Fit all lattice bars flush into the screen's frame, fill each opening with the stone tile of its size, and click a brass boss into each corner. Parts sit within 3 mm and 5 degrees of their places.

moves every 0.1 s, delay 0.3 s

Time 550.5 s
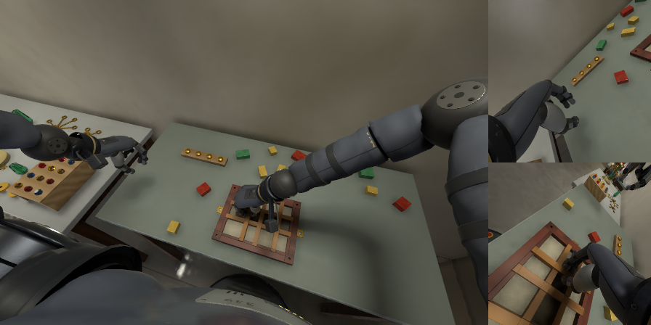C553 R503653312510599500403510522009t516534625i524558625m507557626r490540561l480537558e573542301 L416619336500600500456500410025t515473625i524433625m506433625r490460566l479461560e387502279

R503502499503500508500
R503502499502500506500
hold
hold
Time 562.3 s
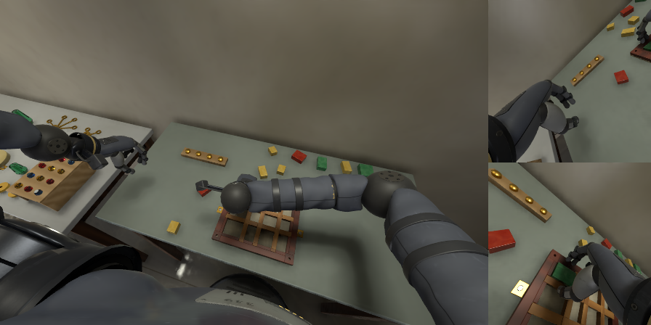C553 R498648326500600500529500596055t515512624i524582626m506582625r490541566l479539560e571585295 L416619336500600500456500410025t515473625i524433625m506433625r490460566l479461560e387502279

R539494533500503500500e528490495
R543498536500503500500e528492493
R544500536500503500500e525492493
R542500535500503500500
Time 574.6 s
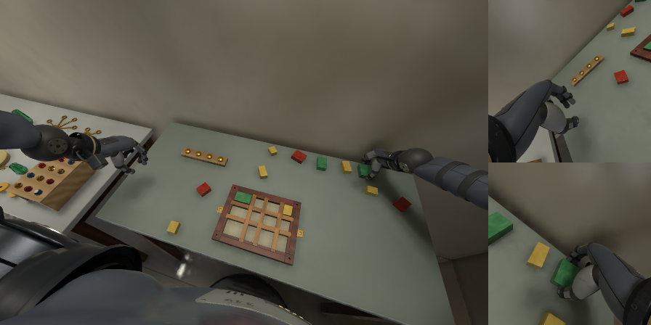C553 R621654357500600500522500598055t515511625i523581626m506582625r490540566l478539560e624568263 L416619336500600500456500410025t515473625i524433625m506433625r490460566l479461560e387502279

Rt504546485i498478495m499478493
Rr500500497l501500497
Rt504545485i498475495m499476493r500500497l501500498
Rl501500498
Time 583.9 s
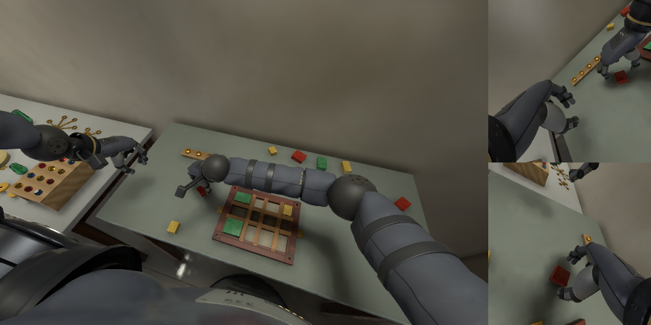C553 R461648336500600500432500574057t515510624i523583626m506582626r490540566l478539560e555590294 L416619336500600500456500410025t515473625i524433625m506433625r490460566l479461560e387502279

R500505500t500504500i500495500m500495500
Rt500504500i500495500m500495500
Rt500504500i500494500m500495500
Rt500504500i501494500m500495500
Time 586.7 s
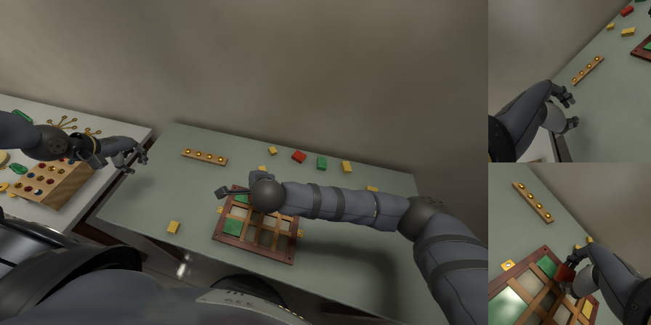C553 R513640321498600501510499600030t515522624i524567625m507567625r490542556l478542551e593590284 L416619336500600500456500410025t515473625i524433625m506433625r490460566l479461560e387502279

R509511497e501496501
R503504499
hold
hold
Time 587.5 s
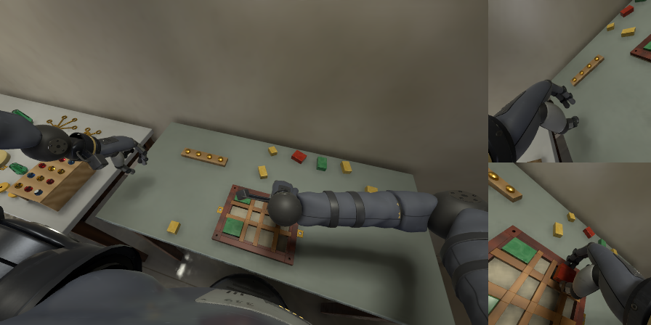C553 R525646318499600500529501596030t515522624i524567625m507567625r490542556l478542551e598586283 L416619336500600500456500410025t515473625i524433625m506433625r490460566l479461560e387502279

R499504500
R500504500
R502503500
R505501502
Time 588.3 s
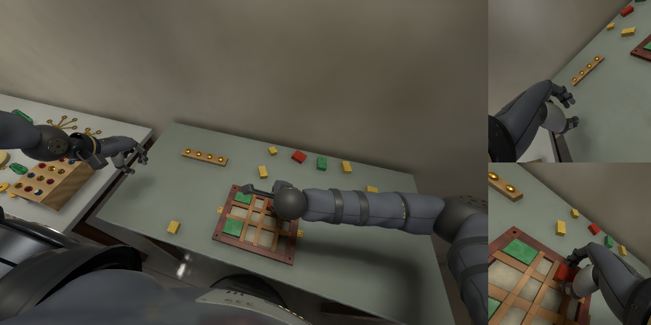C553 R525649319492600495529507595030t515522624i524567625m507567625r490542556l478542551e600586281 L416619336500600500456500410025t515473625i524433625m506433625r490460566l479461560e387502279

R497505498i498486496m498487496r500501499e488498509
R499501500501500498500
hold
hold
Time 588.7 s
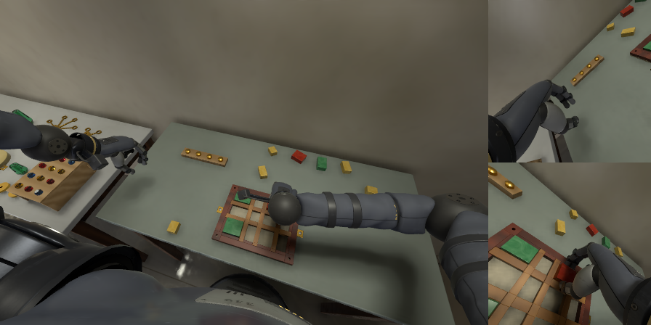C553 R524651319500600501529499596030t516522624i524567625m507567625r490542556l478542551e596587284 L416619336500600500456500410025t515473625i524433625m506433625r490460566l479461560e387502279

hold
Rt502523494i498489497m500490496
Rt501508499i499496499m500496499
Rt500499500i500501500m500501500
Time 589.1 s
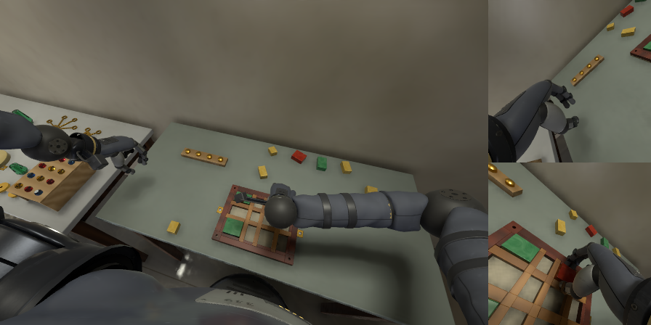C553 R524651319501600501529499596030t515522624i524567626m506567626r490543556l478542551e595587284 L416619336500600500456500410025t515473625i524433625m506433625r490460566l479461560e387502279

Rt500498500i501502500m500502500
Rt500497500i500503500m500503500
Rt500496500i500504500m500504500
Rt500490500i500512500m500512500r500500503l500498504
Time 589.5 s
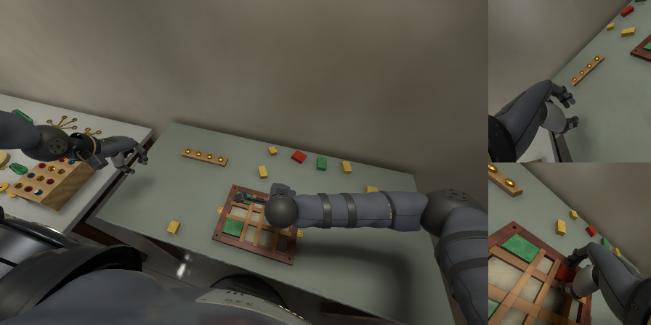C553 R524651319501600501529499596033t515520625i524569626m506568626r490543556l478542551e595586284 L416619336500600500456500410025t515473625i524433625m506433625r490460566l479461560e387502279

Rt500484500i500519500m500519500r500499504l500499503
Rt500485500i500518500m500519500r500498507l501498506
Rm500512499r500499504l500500503
Rr500501504l500500503
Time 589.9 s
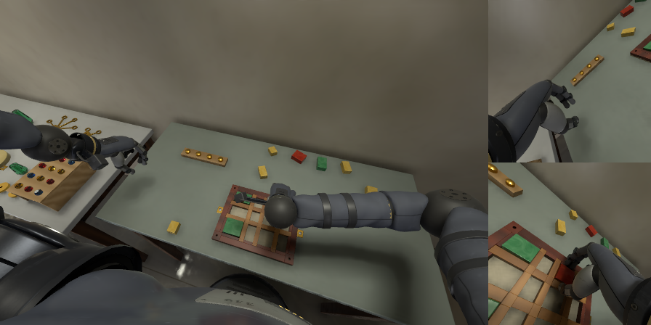C553 R524651319501600501529499596049t515513625i524577626m506577626r490542557l478541553e595587284 L416619336500600500456500410025t515473625i524433625m506433625r490460566l479461560e387502279

Rr500500502l500500502
Rr500500502
hold
R500499500t500501500r500499501l501500501
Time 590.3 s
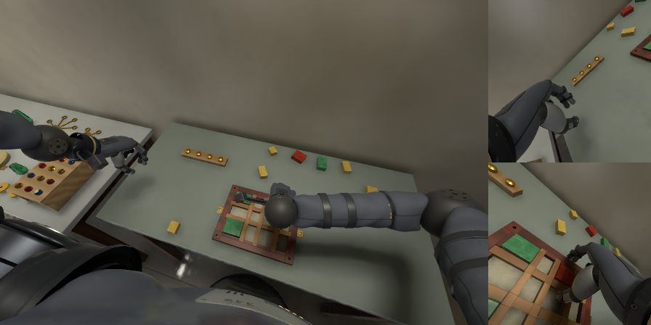C553 R524651319501600501529499596076t515501625i524592626m506593625r490542563l478540557e595587284 L416619336500600500456500410025t515473625i524433625m506433625r490460566l479461560e387502279

R500493500500500501500r500499501
R501486501
R507480506499499501500r500500501l500499501
R516479513
R529485525
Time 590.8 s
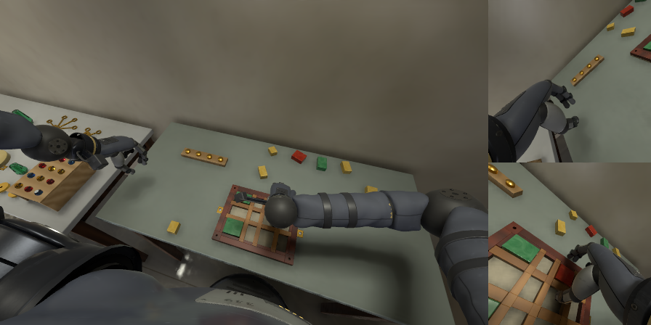C553 R524649319500600501529499596076t515501625i524592626m506593625r490540565l479540559e596585284 L416619336500600500456500410025t515473625i524433625m506433625r490460566l479461560e387502279

R540492535
R547497540500499500500
R549499541
R549500542
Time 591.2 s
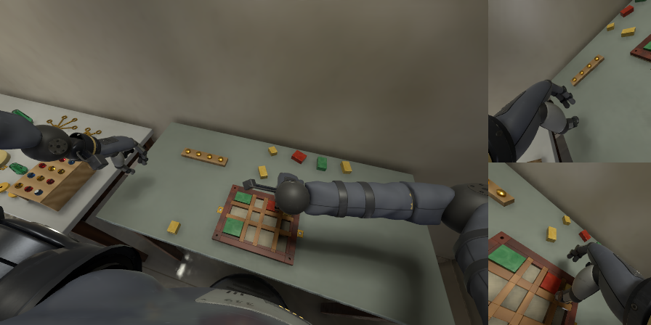C553 R533642327500600500528500596076t515501625i524592626m506593625r490540566l478539560e605577282 L416619336500600500456500410025t515473625i524433625m506433625r490460566l479461560e387502279

R548500542501499500500
R547500541
R546501539
R542503536
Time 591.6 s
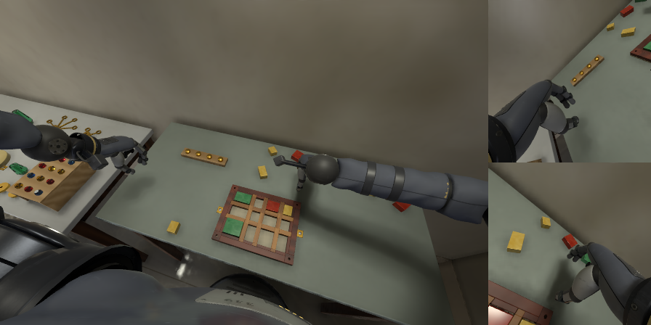C553 R554642345500600499527501596076t515501625i524592626m506593625r490540566l478539560e613571276 L416619336500600500456500410025t515473625i524433625m506433625r490460566l479461560e387502279

R536506531501499500500
R525512522
R516517514
R507512506
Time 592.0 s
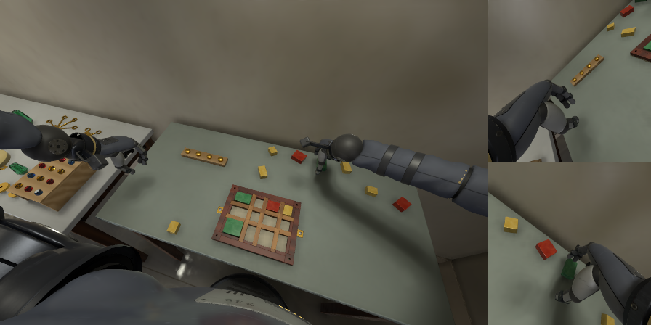C553 R573643361500600500526500597076t515501625i524592626m506593625r490540566l478539560e614569276 L416619336500600500456500410025t515473625i524433625m506433625r490460566l479461560e387502279

R502504501
hold
hold
R500508499t500503500i500498500m500496500
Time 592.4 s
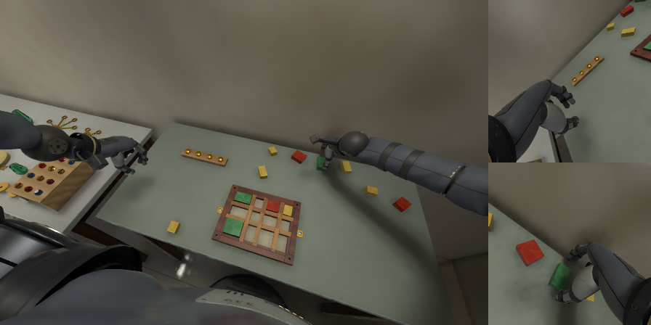C553 R579648367500600500525500597076t515501625i524592626m506593625r490540566l478539560e612571277 L416619336500600500456500410025t515473625i524433625m506433625r490460566l479461560e387502279

R500516500499500500500t500504500i500497500m500495500
R499516500i500497500m500495500
R499511500t500504500i500497500m501495500
R500506499t500504500i500497500m501495500
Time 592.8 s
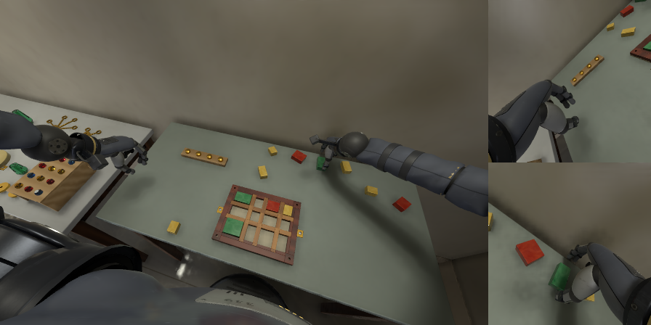C553 R579650367500600500525500597073t515503625i524591626m506591625r490540566l478539560e611573278 L416619336500600500456500410025t515473625i524433625m506433625r490460566l479461560e387502279

Ri500497500m500495500
Rt499504500i500497500m500495500
Rt499504500i500496500m500495500
Rt500504500m500500501
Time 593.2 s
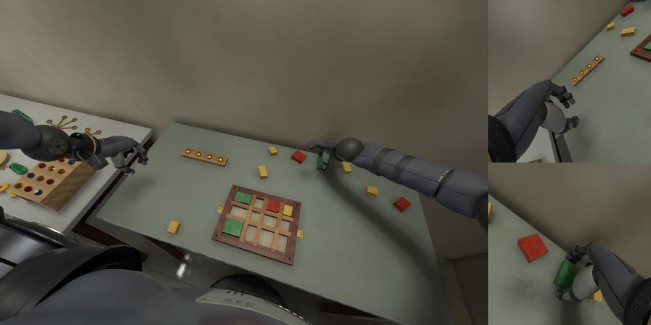C553 R579654366500600500525500597063t516507625i524587626m507584625r490540566l478539560e610575278 L416619336500600500456500410025t515473625i524433625m506433625r490460566l479461560e387502279

Rt500504500i500496500m500502500
Rt500499500i500496500m500502500
Ri500496500
Rt500507499m500495499l501500499
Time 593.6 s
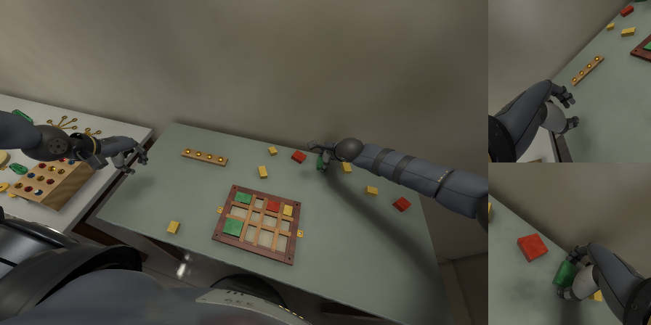C553 R579654366500600500525500597056t515511625i524583626m506582626r490540566l478539560e610575278 L416619336500600500456500410025t515473625i524433625m506433625r490460566l479461560e387502279

R500498500t502526495i499489498m500487497r500500498l501501498
R500492500t504542488i498481496m499480494r500500497l501500497
R498483500500498500500t504544486i498478495m499479494l501500497
R492474495500493500500t504545485i498475494m499476493r500500497l501500497
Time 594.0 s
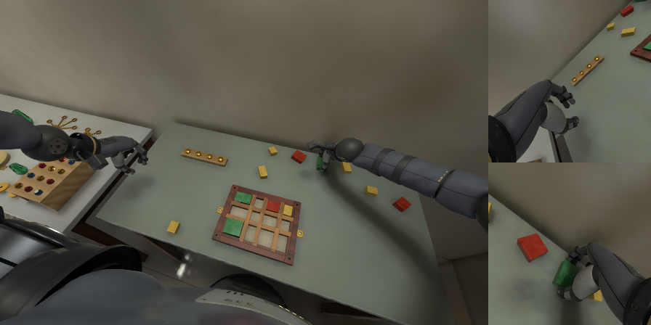C553 R579654366500600500525501597052t515513624i524580626m507580625r490540566l479539559e610575278 L416619336500600500456500410025t515473625i524433625m506433625r490460566l479461560e387502279

R484470489500486500500r500500497
R469475480500480500500l500500498
R455484472500476500500i498476495r500500497l500500498
R448492468500474500500
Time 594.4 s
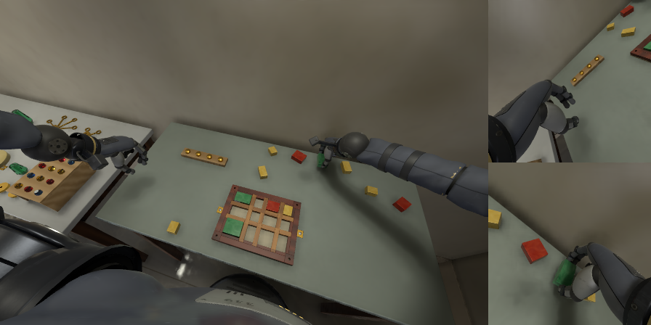C553 R576644364500600500515500599050t515514624i524579625m506579625r490540562l479539556e614569276 L416619336500600500456500410025t515473625i524433625m506433625r490460566l479461560e387502279

R447496468500474500500r500501497l500501498
R446499467500474500500
R446500466499473501500
R446500466499473501500r500501498l500501499
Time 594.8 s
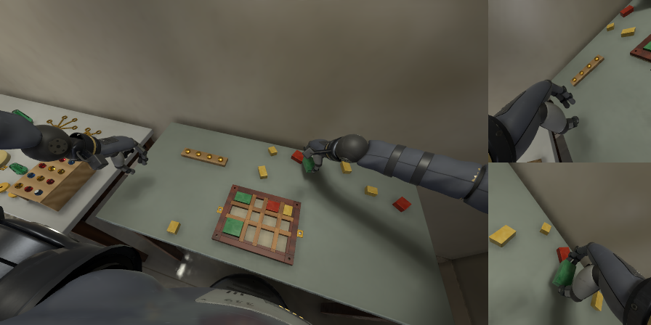C553 R555640351500600500478500597050t515514624i524579625m506579625r490540559l479539553e616566275 L416619336500600500456500410025t515473625i524433625m506433625r490460566l479461560e387502279

R446500467500473500500
R446499467500474500500
R446499467500474501500r499501499l500501499
R447500467499474501500
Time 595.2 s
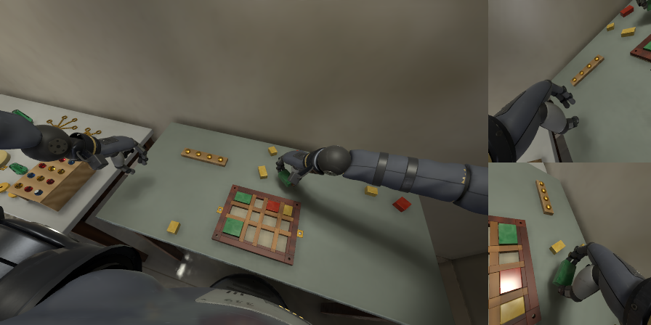C553 R531640337500600500441500581050t515514624i524579625m506579625r490542557l478541552e612566279 L416619336500600500456500410025t515473625i524433625m506433625r490460566l479461560e387502279

R449501468499475500500e469494524
R453503471500477500500e469495522
R460506475500480501500e471498518
R472512482500485501500e477505512
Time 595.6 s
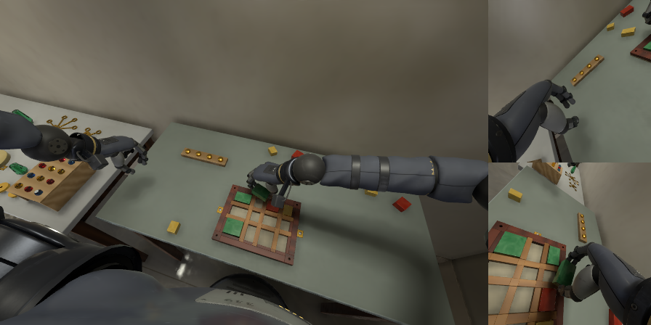C553 R508640322500600500415501552050t515514624i524579625m506579625r490542556l478542551e601564288 L416619336500600500456500410025t515473625i524433625m506433625r490460566l479461560e387502279

R483516489500489500500
R493511495
R499504499
hold
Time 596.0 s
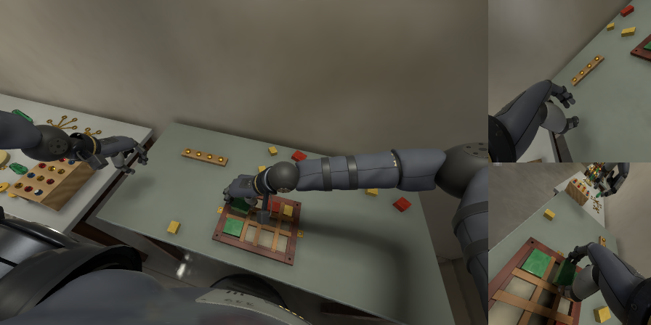C553 R495645314500600500405500530050t515514624i524579625m506579625r490542556l478542551e591565294 L416619336500600500456500410025t515473625i524433625m506433625r490460566l479461560e387502279

hold
R500502498505500496500
R500504497509500493500
R499504498507500495500
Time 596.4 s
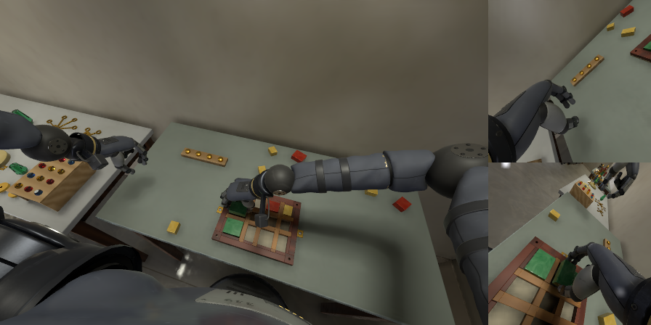C553 R495646314500600500404500529050t515514624i524579625m506579625r490542556l478542551e590566294 L416619336500600500456500410025t515473625i524433625m506433625r490460566l479461560e387502279

R499504499503500498500
R498503499
R497502498
R498501499500500501500
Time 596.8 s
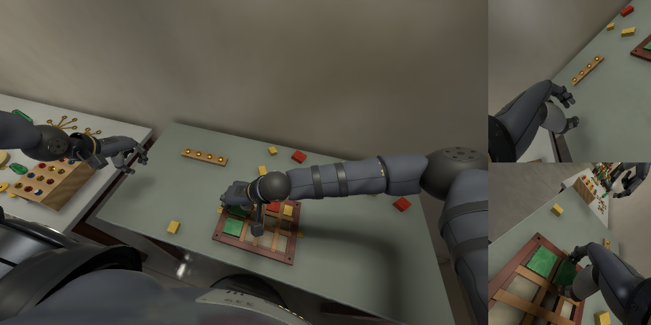C553 R495648313507599509404504529050t515514624i524579625m506579625r490542556l478542551e588569294 L416619336500600500456500410025t515473625i524433625m506433625r490460566l479461560e387502279

R500502500499500502500
R502505501495499505500
R504506502493499507500
R503506501495500505500
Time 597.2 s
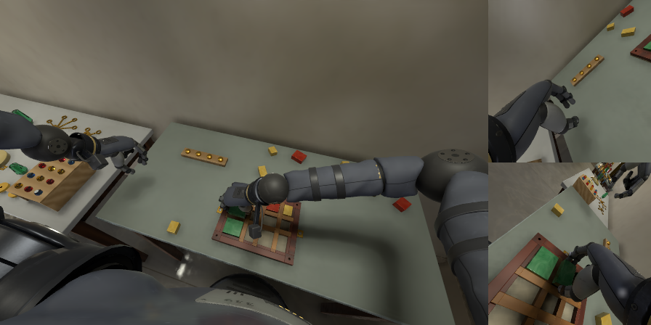C553 R494649313506599509404503529050t515514624i524579625m506579625r490542556l478542551e588570294 L416619336500600500456500410025t515473625i524433625m506433625r490460566l479461560e387502279

R501503500
hold
R500499500
Rt504536491i498482497m499483496
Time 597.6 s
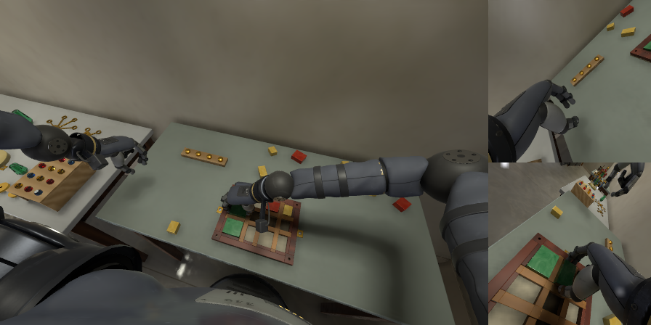C553 R495651313499600502404498528050t514514624i524579625m506579625r490542556l478542551e590569293 L416619336500600500456500410025t515473625i524433625m506433625r490460566l479461560e387502279

Rt501513499i499494500m500494499
Rt500499500i500501500m500501500
Rt500498500i500502500m500502500
Rt500498500i500503500m500503500
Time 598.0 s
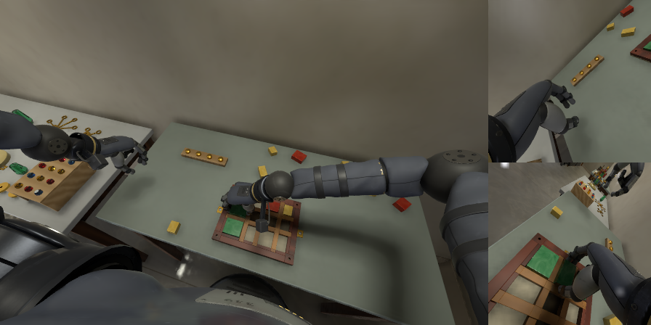C553 R495651314499600502404498528051t515513625i524580625m506579625r490542556l478542551e590569294 L416619336500600500456500410025t515473625i524433625m506433625r490460566l479461560e387502279

Rt500497500i500504500m500504500
Rt500494500i500504500m500505500r500500503l500498504
Rt500497500i500502500m500502500r500499503l500499503
Rt501500500r500498507l501498506
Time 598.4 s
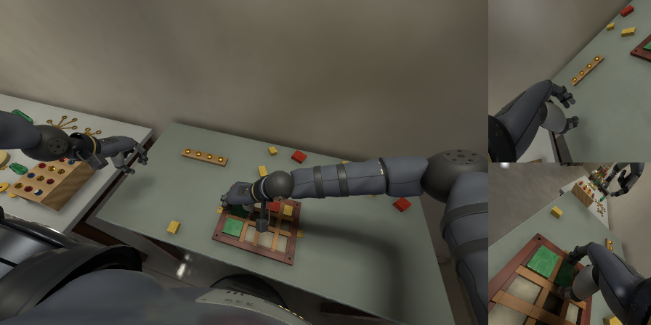C553 R495651314499600502404498528058t514510625i524583626m506583625r490542556l478542551e590569294 L416619336500600500456500410025t515473625i524433625m506433625r490460566l479461560e387502279

Rm500499500r500500504l501500503
Rt501502500r500500503l500500503
Rr500500502l500500502
R500499500t500501500r500500502
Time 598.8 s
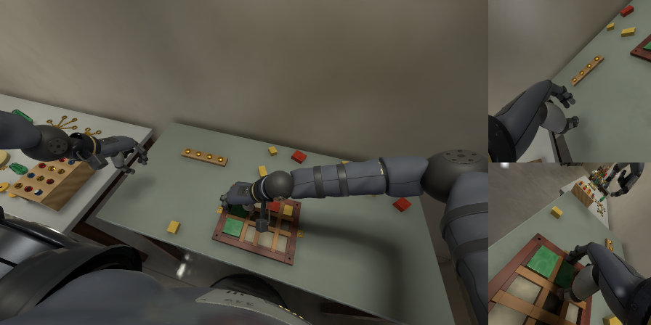C553 R495651314499600502404498528062t515508625i524585625m506585625r490541562l478540556e590569294 L416619336500600500456500410025t515473625i524433625m506433625r490460566l479461560e387502279

R500494500499500500500r500500502
R501487501498501499500r500500502l501500501
R503481506498503499500
R506478513499505500500r500499501
R514484527500510500500r500499501
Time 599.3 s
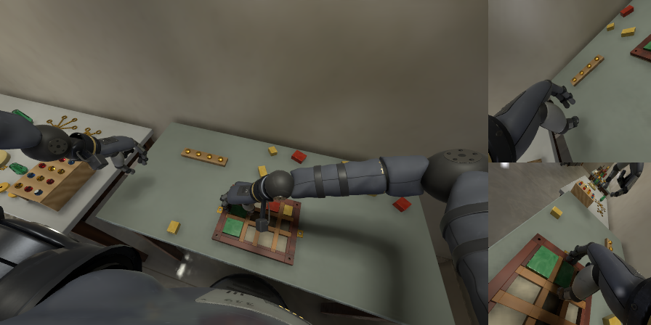C553 R495649314499600501404499529061t515509625i524585625m506585625r490541564l478540558e590567294 L416619336500600500456500410025t515473625i524433625m506433625r490460566l479461560e387502279

R521492541500515500500l500499501
R526497550500518500500
R527499552500519500500
R527500553500520500500
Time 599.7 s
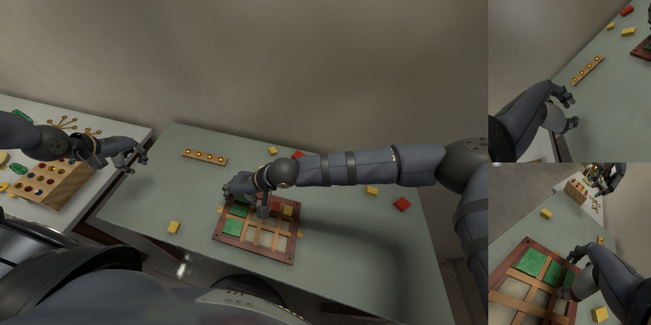C553 R499642322500600500408500539061t515509625i524585625m506585625r490540566l479540559e593562294 L416619336500600500456500410025t515473625i524433625m506433625r490460566l479461560e387502279

R527500553500520500500
R527500552500519500500
R527500552501519500500
R526501552501519499500
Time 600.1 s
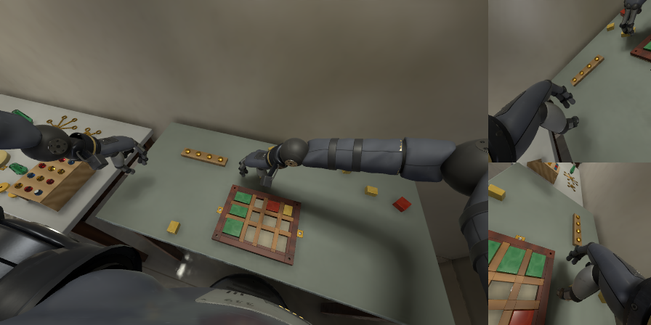C553 R510641345500600499423500564061t515509625i524585625m506585625r490540566l478539560e593562293 L416619336500600500456500410025t515473625i524433625m506433625r490460566l479461560e387502279

R525502550500519499500
R522503544501517500500
R519506538501514500500
R514512527501511499500
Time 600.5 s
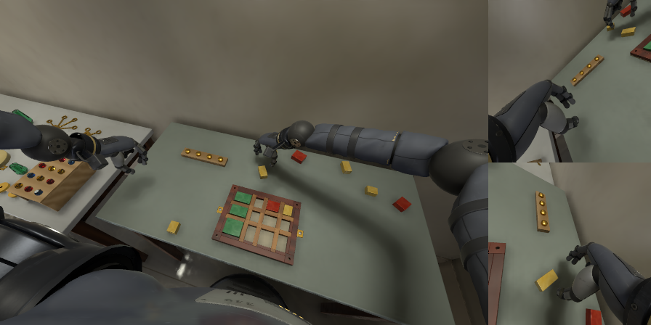C553 R522642368500600499445501583061t515509625i524585625m506585625r490540566l478539560e587565296 L416619336500600500456500410025t515473625i524433625m506433625r490460566l479461560e387502279

R508516517501508499500
R504511508
R501504502500501500500
hold
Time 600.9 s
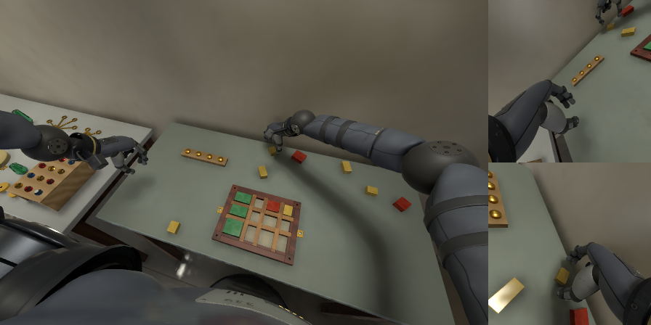C553 R529645382500600499462501593061t515509625i524585625m506585625r490540566l478539560e580569298 L416619336500600500456500410025t515473625i524433625m506433625r490460566l479461560e387502279

hold
R500508500501500500500t500503500i500496500m500496500
R500515500502501499500t500504500i500495500m500495500
R499516500t500504500m500495500
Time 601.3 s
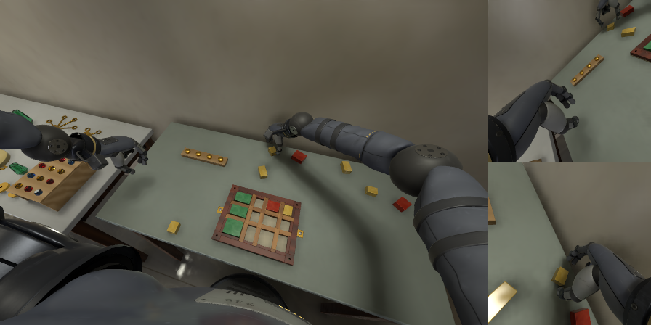C553 R530647383500600499464501593061t515509625i524585625m506585625r490540566l478539560e579570298 L416619336500600500456500410025t515473625i524433625m506433625r490460566l479461560e387502279

R500510500500500500500t500504500i500495500m500495500
R500505500t500504500i500495500m500495500
Rt500504500i500495500m500495500
Rt500504500i500495500m500495500
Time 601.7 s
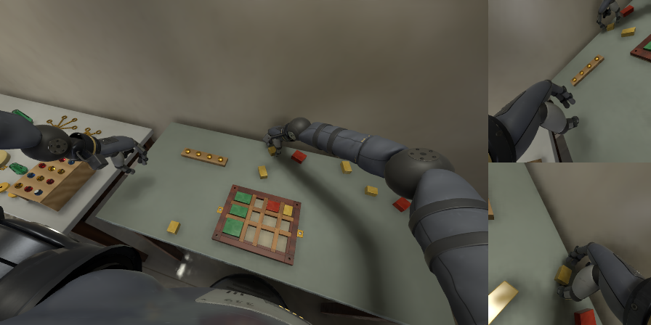C553 R530653384500600501465499594052t515512625i524580626m506580625r490540566l478539560e577574297 L416619336500600500456500410025t515473625i524433625m506433625r490460566l479461560e387502279

Rt500504500i500495500m500495500
Rt500504500i500494500m500495500
Rt500505500i500494500m500495500
Rt500505500i500494500m500495500
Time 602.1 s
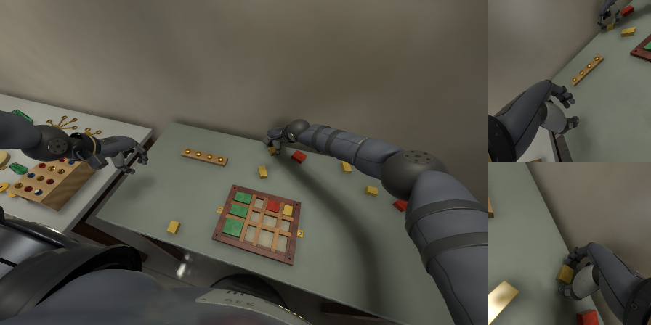C553 R530653384500600500465500594041t515517625i524574626m506573625r490540566l478539560e576574297 L416619336500600500456500410025t515473625i524433625m506433625r490460566l479461560e387502279

Rt499500500i500497500m500495500
Rt500507499i499497499m500498499l500500499
Rt501519495i499492497m500494497r500500497l501501498
Rt503530491i498488496m500490495l501500497
